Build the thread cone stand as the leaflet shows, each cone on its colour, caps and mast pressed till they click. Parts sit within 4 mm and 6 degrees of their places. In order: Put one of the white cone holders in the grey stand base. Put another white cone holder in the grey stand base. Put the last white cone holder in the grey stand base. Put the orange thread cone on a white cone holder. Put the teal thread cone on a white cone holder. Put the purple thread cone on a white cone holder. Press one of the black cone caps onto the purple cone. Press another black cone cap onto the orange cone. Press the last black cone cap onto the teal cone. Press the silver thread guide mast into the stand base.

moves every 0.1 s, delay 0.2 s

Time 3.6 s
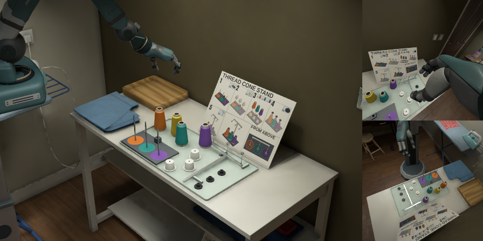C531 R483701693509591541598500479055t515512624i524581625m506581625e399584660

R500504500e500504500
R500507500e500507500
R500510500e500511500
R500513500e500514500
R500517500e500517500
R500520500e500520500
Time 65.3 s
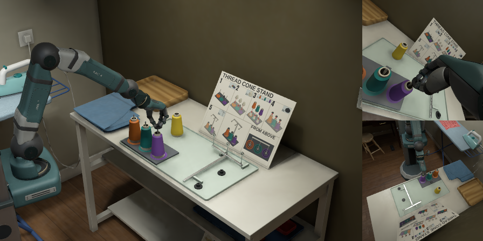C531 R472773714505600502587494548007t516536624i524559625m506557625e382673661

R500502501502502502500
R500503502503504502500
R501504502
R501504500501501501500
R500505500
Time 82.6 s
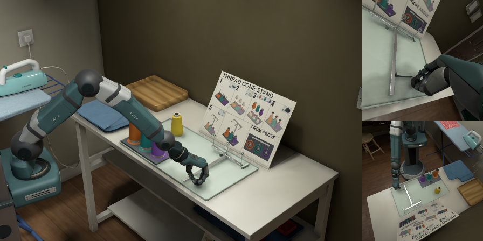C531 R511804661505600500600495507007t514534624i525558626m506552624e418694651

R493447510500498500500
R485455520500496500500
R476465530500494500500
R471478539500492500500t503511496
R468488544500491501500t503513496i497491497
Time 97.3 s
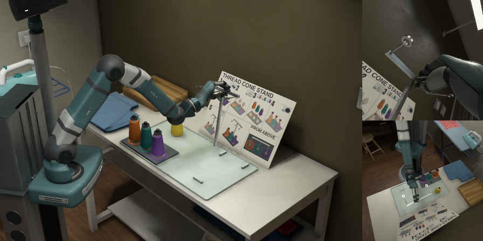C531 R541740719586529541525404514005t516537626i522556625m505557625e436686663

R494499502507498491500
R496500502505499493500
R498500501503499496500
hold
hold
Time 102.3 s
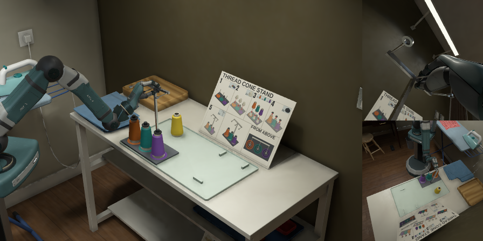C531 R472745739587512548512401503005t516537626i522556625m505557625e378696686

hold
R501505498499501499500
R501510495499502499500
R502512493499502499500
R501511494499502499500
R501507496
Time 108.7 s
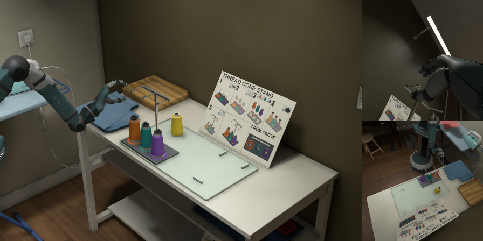C531 R436751746589512545511401505053t515513624i524581625m506580626e344699695

R474499486
R473499485
R475500487
R480500489
R489500493
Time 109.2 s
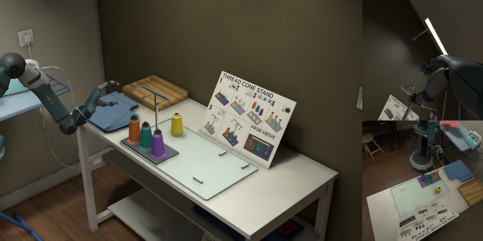C531 R426751741589512545511401505073t515503624i524591625m506591626e341694693

hold
R500500500
hold
hold
hold
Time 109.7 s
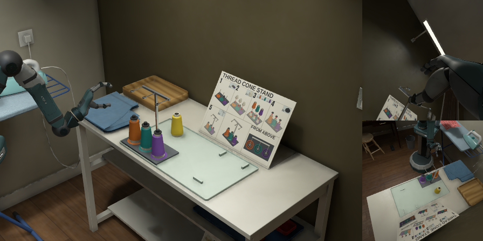C531 R421751737589512545511401505075t515502624i524592625m506592626e339692692

hold
hold
hold
hold
hold
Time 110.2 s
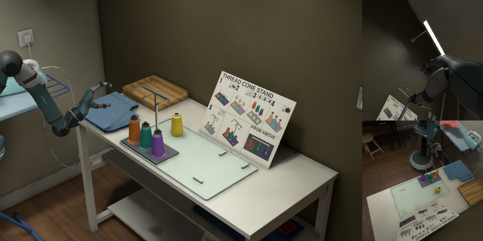C531 R421751738589512545511401505075t515502624i524592625m506592626e339692692

done
